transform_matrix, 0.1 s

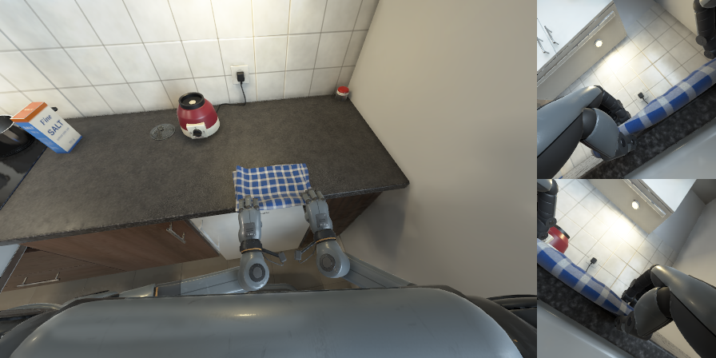R 430 -142 916, 81 10 -58, 57 5 82, 13, tips 17 31 124, 25 61 125, 6 60 125, -14 61 121. L 412 42 916, 82 9 -57, -57 -6 -82, 11, tips 17 -34 123, 25 -60 124, 6 -64 124, -14 -60 121. Base. Head -2 55. Camera 122 -2 1490, 57 -2 -82, -3 -100 0
right matrix: -0.109 0.573 0.812 0.430 0.994 0.053 0.097 -0.142 0.013 0.818 -0.575 0.916; gripper: 0.013; thumb: 0.017 0.031 0.124; index: 0.025 0.061 0.125; middle: 0.006 0.060 0.125; ring: -0.014 0.061 0.121
left matrix: 0.105 -0.569 0.816 0.412 -0.994 -0.061 0.086 0.042 0.000 -0.820 -0.572 0.916; gripper: 0.011; thumb: 0.017 -0.034 0.123; index: 0.025 -0.060 0.124; middle: 0.006 -0.064 0.124; ring: -0.014 -0.060 0.121
base: 0.000 0.000 0.000
head: -0.033 0.961

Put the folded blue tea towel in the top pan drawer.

right matrix: -0.109 0.573 0.812 0.429 0.994 0.053 0.096 -0.143 0.012 0.818 -0.575 0.918; gripper: 0.006; thumb: 0.016 0.035 0.124; index: 0.025 0.057 0.125; middle: 0.006 0.057 0.124; ring: -0.014 0.057 0.121
left matrix: 0.105 -0.569 0.816 0.411 -0.994 -0.061 0.086 0.041 0.001 -0.820 -0.572 0.918; gripper: 0.000; thumb: 0.019 -0.056 0.114; index: 0.024 -0.047 0.119; middle: 0.006 -0.057 0.121; ring: -0.014 -0.058 0.121
